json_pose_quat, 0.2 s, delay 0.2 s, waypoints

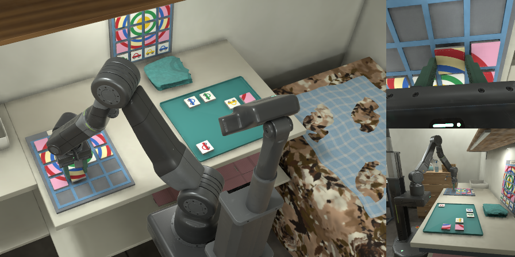R 422 271 41, 0 -1 -100, 1 100 -1, 50. Base. Camera -678 526 1473, 57 -37 -74, -47 -88 7
{"arm": {"position": [0.422, 0.271, 0.041], "rotation": [0.001, -0.003, -1.000, 0.003], "gripper": 0.050}, "base": [0.000, 0.000, 0.000]}

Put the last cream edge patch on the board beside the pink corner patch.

{"arm": {"position": [0.422, 0.272, 0.039], "rotation": [0.001, 0.003, -1.000, 0.000], "gripper": 0.047}, "base": [0.000, 0.001, 0.000]}
